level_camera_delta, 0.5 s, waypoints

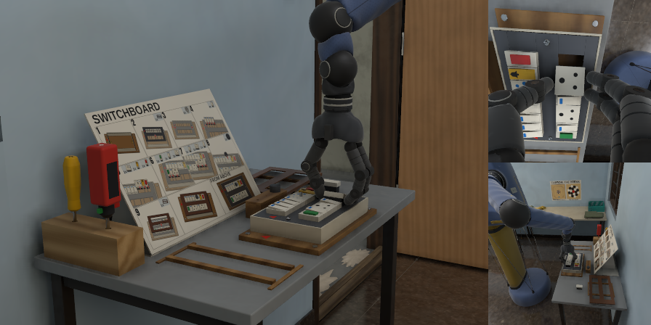R 191 396 1369, 0 100 -1, 85 0 -53, 50, tips 0 -37 176, 15 36 178, -15 35 178. Camera 467, 0 23 97, 100 2 0

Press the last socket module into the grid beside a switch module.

R515484492498500496503t500499500i500502500m500501500
